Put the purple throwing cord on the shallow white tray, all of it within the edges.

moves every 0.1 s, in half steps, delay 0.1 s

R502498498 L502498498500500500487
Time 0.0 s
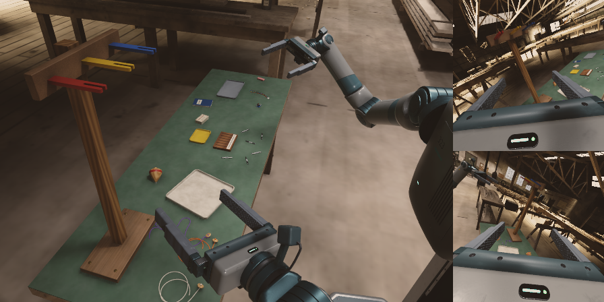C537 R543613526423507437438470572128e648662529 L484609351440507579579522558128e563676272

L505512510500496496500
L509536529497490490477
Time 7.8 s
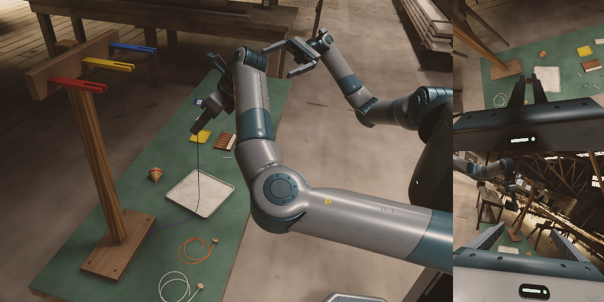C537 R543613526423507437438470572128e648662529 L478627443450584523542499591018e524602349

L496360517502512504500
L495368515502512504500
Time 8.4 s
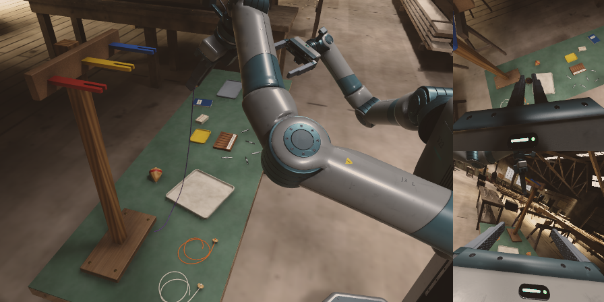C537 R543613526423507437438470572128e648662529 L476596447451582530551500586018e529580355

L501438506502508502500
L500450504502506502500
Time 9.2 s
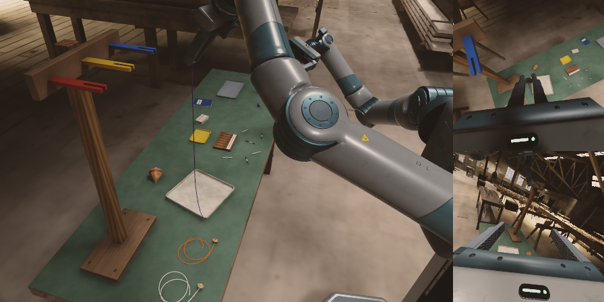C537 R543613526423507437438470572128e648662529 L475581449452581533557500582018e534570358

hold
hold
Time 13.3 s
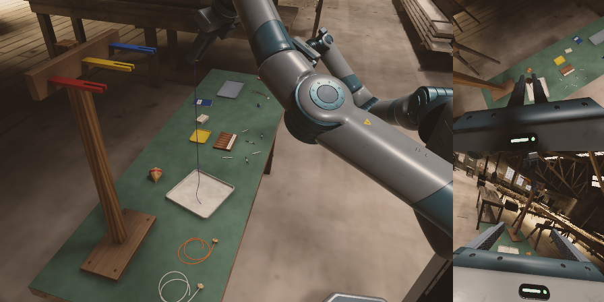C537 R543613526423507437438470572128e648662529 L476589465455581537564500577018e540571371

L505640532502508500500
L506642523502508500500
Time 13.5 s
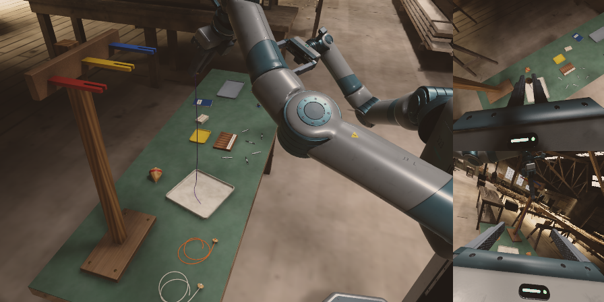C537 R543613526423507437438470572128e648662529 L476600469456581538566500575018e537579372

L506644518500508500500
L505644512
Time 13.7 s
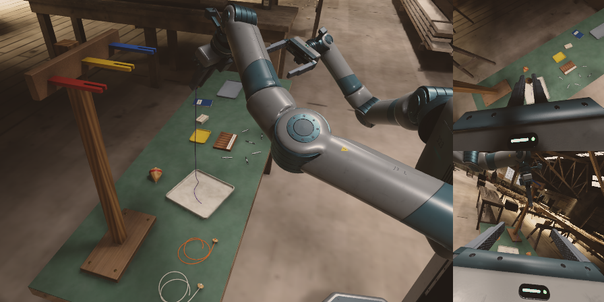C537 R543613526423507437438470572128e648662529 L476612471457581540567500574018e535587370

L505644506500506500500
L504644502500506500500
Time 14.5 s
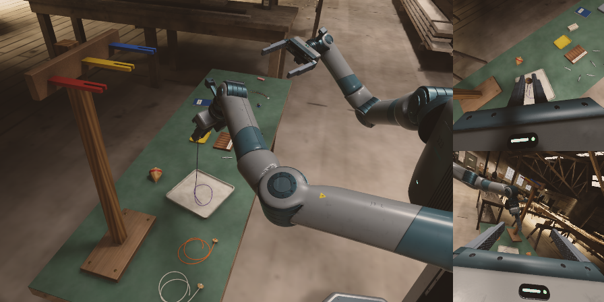C537 R543613526423507437438470572128e648662529 L476661473460581543573500568018e531618365

L502644496500506500500
L502644496500506500500
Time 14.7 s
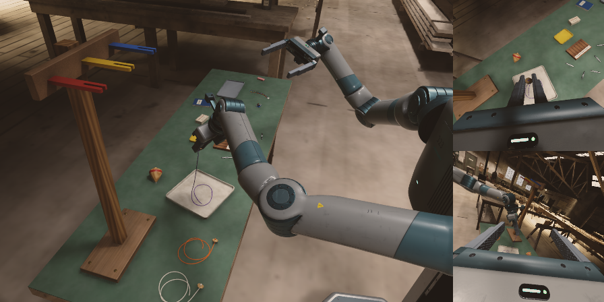C537 R543613526423507437438470572128e648662529 L476673473461581543574500567018e532626364

L504644496502508500500
L504646498502508502500
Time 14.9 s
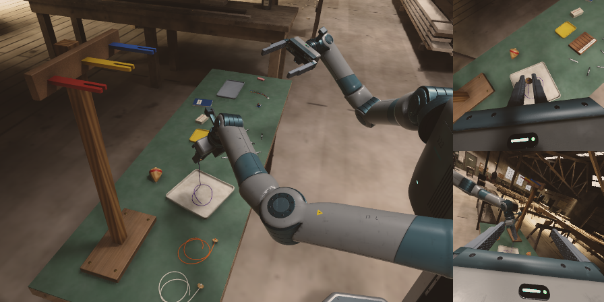C537 R543613526423507437438470572128e648662529 L476685473462581544575499566018e534632364

L504644498500508502500
L504644498500506502500
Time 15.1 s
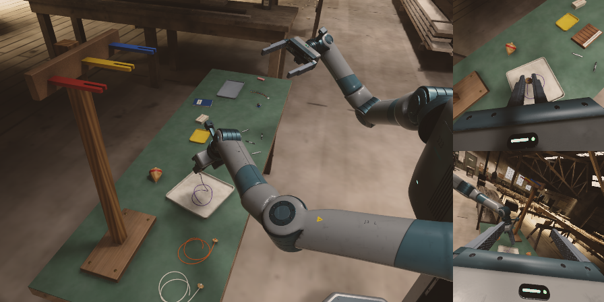C537 R543613526423507437438470572128e648662529 L476697473463581545577499564018e536639364

L504638498500506500500
L504614498
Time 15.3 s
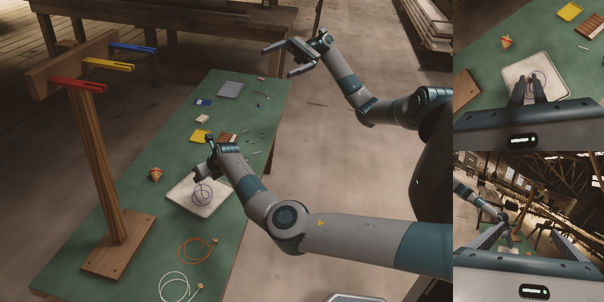C537 R543613526423507437438470572128e648662529 L476709473464581546578500562018e539644366

L504580496500504500500
L504550498
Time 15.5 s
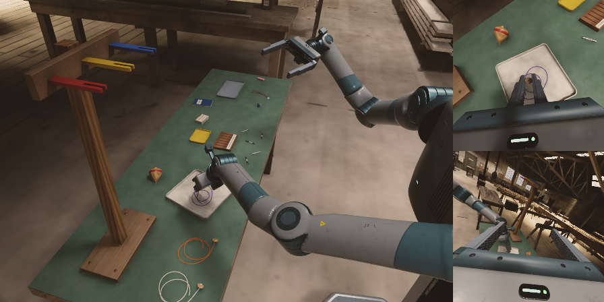C537 R543613526423507437438470572128e648662529 L476719473465581546579499561018e542648368

L502532496500502502500
hold
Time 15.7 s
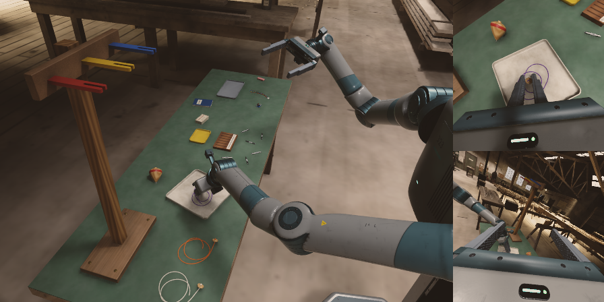C537 R543613526423507437438470572128e648662529 L476723473465581547579499561018e544650370

L504506498
hold
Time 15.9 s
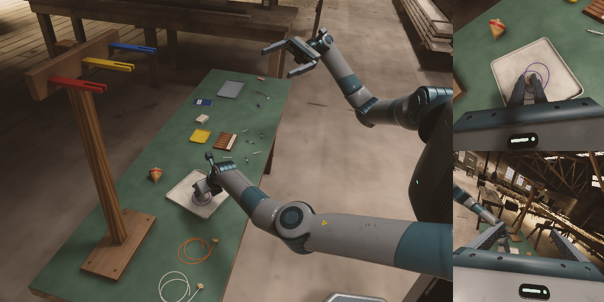C537 R543613526423507437438470572128e648662529 L476725473465581547580500560018e545651371

hold
hold
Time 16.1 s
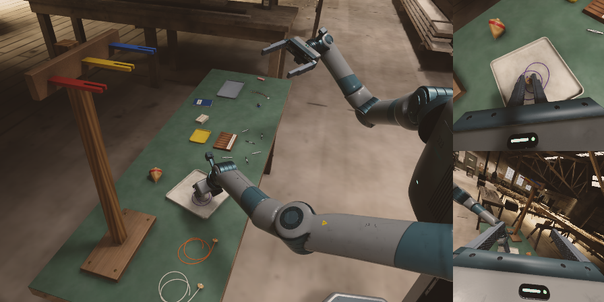C537 R543613526423507437438470572128e648662529 L476725473465581547580500560018e545651371

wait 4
L502494498
hold
hold
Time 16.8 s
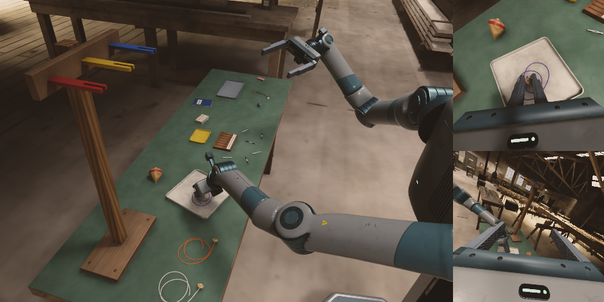C537 R543613526423507437438470572128e648662529 L476725473465581547580500560018e545651371

hold
L504496496500500500517
hold
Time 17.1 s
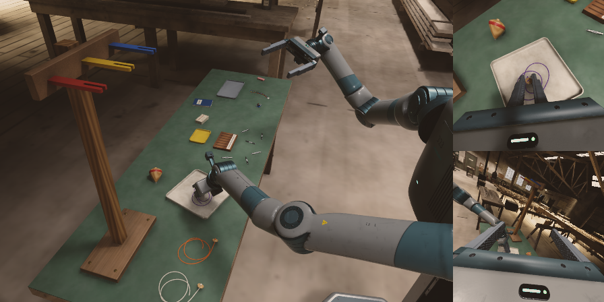C537 R543613526423507437438470572128e648662529 L476725473465581547580500560018e545651371

hold
hold
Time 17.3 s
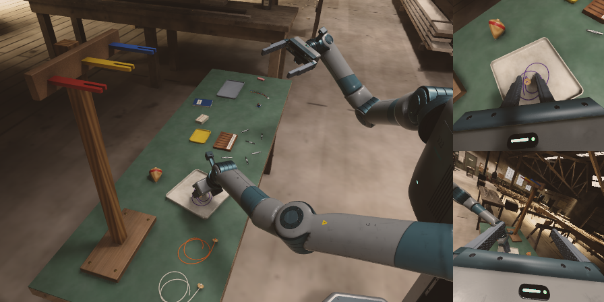C537 R543613526423507437438470572128e648662529 L476725473465581547580500560035e545651371

L504494496500500500516
L512472483
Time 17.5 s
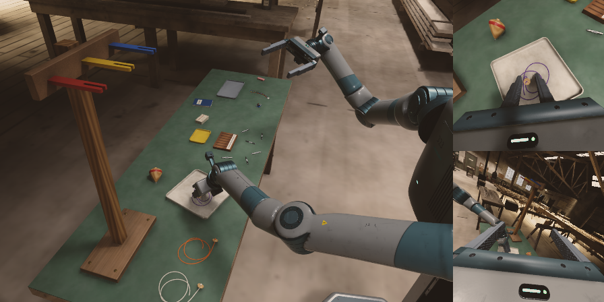C537 R543613526423507437438470572128e648662529 L476725473465581547580500560035e545651371

L525446467500500500519
L537416448
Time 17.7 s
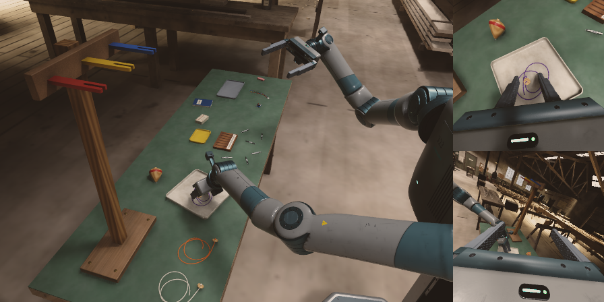C537 R543613526423507437438470572128e648662529 L477724473465581547580500560051e544651370

L548396437500500500532
L551382430
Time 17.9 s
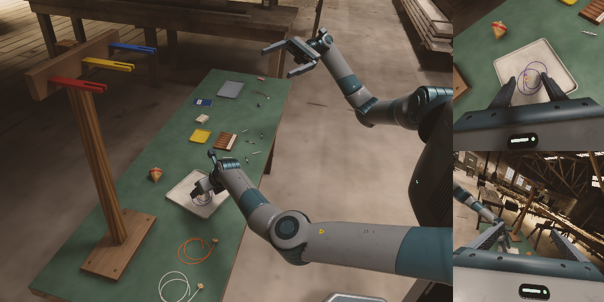C537 R543613526423507437438470572128e648662529 L479719469465581547580500561070e540651362

L553380430500502498529
L548390437
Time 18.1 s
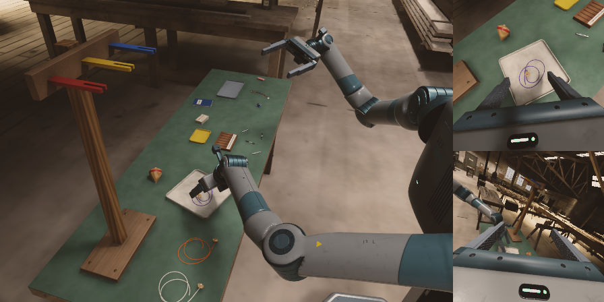C537 R543613526423507437438470572128e648662529 L483709464464581547580500561103e536650352

L541408446
L528440463500500498500
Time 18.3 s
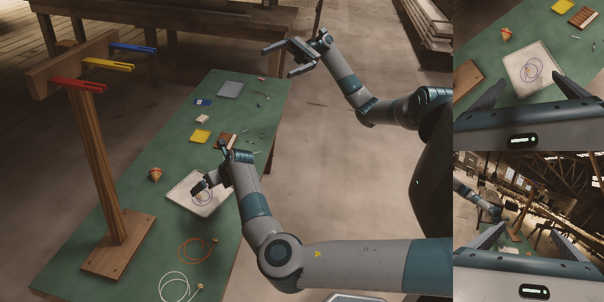C537 R543613526423507437438470572128e648662529 L487700459464581547580500560128e532648344

L516466480
hold
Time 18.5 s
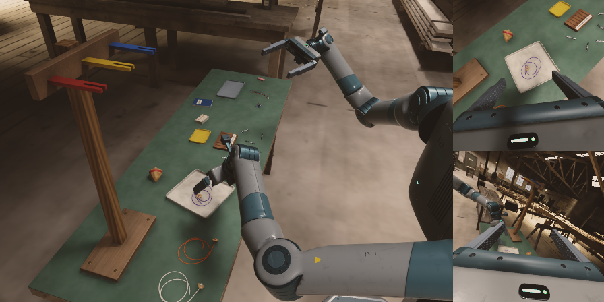C537 R543613526423507437438470572128e648662529 L490694455465581547580500560128e530646340

hold
hold
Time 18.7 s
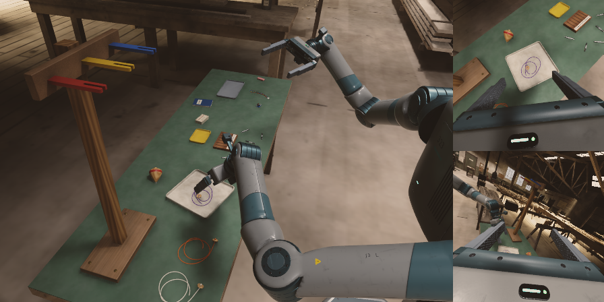C537 R543613526423507437438470572128e648662529 L490693454465581547580500560128e530645339

hold
hold
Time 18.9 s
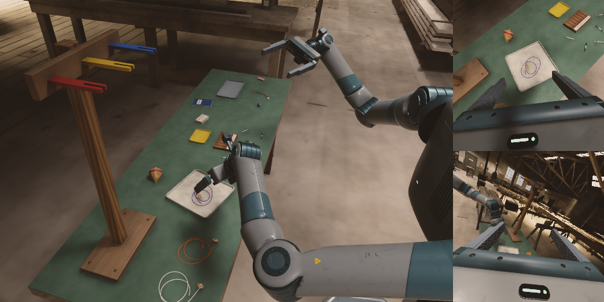C537 R543613526423507437438470572128e648662529 L490693454465581547580500560128e530645339

hold
L502498498
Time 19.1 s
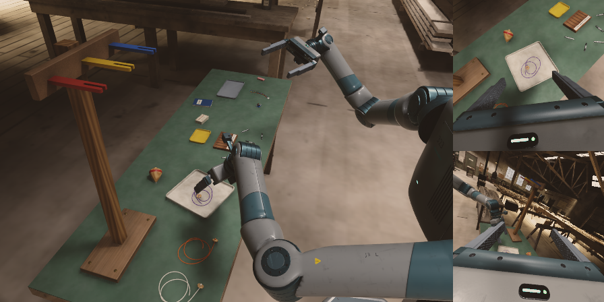C537 R543613526423507437438470572128e648662529 L490692454465581547580500560128e530645339

hold
hold
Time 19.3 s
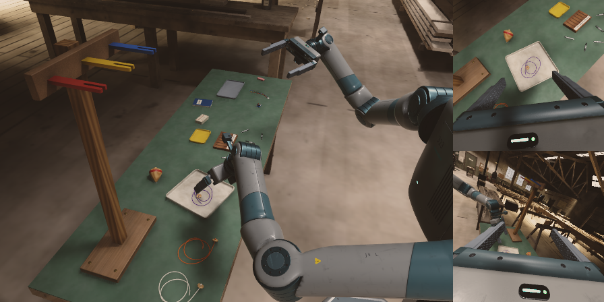C537 R543613526423507437438470572128e648662529 L490692454465581547580500560128e530645339

hold
hold
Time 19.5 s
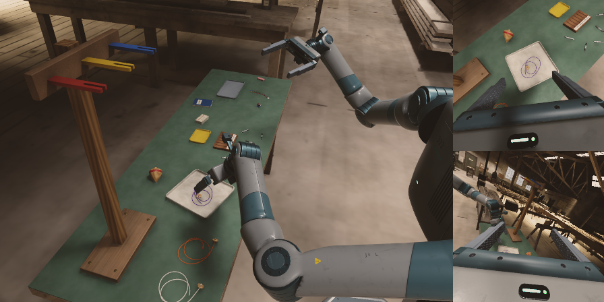C537 R543613526423507437438470572128e648662529 L490692454465581547580500560128e530645339

done
